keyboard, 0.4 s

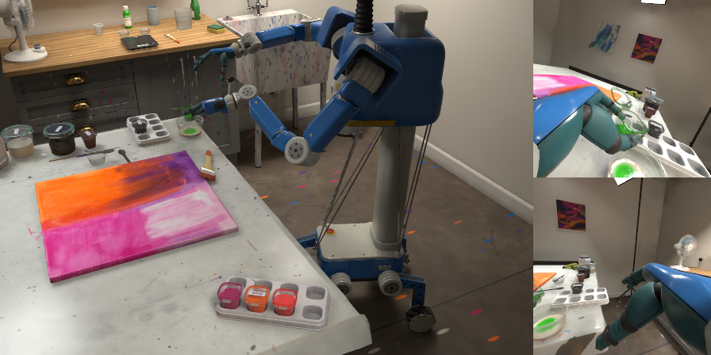R -246 743 2077, -39 68 -62, -92 -34 20, 96, tips 15 -12 123, 21 106 124, 4 106 125. L -295 798 1811, -86 41 32, 43 23 88, 23, tips 15 -21 124, 14 -72 125, 6 -45 63. Base. Camera 907, -1 51 86, 100 2 0

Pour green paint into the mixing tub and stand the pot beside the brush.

L> d14 f8 s44 i10 q9 j4 x15
